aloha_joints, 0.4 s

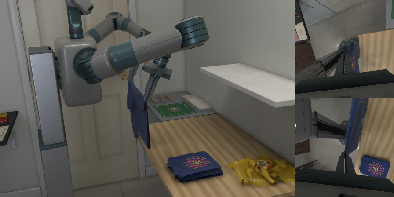R joints 116 43 -112 136 -54 74 -3, 320 -172 326, -41 4 -91, 91 -9 -41, 5. L joints 116 45 -113 129 125 -83 -21, 360 215 326, -41 4 -91, 91 -9 -41, 3. Torso joints 779. Base. Camera -137 -1486 764, 32 90 -30, 94 -35 -5
[2.017, 0.783, -1.977, 2.256, 2.174, -1.450, -0.364, 0.03, 2.018, 0.743, -1.949, 2.372, -0.950, 1.293, -0.054, 0.04, 0.779, 0.000, 0.000, 0.000]

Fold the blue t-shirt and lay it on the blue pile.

[1.926, 0.775, -2.047, 2.271, 2.037, -1.366, -0.362, 0.01, 1.920, 0.714, -2.027, 2.390, -1.111, 1.202, -0.009, 0.05, 0.779, 0.000, 0.000, 0.000]
